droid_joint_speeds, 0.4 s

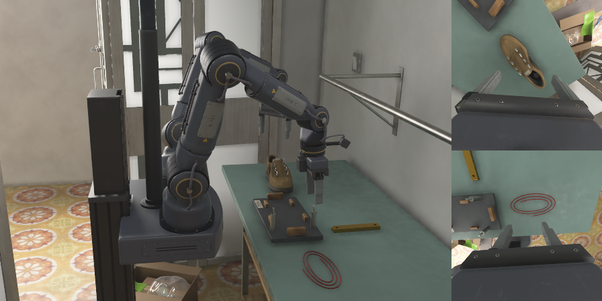R joints 0 14 7 112 -27 55 21, 414 -221 1002, 8 0 -100, 0 -100 0, 62. L joints 7 22 -19 86 -13 65 23, 454 418 1005, -1 0 -100, -68 73 0, 110. Torso joints 522. Base. Camera -24 -1472 1535, 14 94 -30, 99 -15 0

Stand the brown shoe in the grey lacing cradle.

[-0.26, 0.64, -0.05, -0.32, -0.25, -0.28, 0.45, 0.44, 0.04, 0.23, -0.12, -0.06, 0.14, -0.19, 0.54, 0.00, 0.000, 0.000, 0.000, 0.000]
